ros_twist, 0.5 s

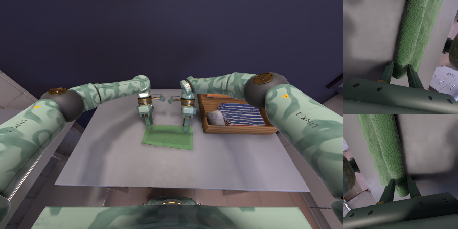R 469 -70 824, -53 5 -85, 85 -4 -53, 32. L 477 112 826, -53 -13 -84, -85 3 53, 36. Base. Head 0 52. Camera 153 0 1337, 62 0 -79, 0 -100 0

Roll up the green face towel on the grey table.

right_twist: {linear: {x: -0.004, y: 0.000, z: -0.003}, angular: {x: 0.01, y: 0.01, z: 0.00}}
right_gripper: {position: 0.026}
left_twist: {linear: {x: -0.004, y: 0.000, z: -0.004}, angular: {x: 0.00, y: -0.01, z: 0.00}}
left_gripper: {position: 0.028}
cmd_vel: {linear: {x: 0.000, y: 0.000}, angular: {z: 0.000}}
head: {pan: 0.00, tilt: 0.00}
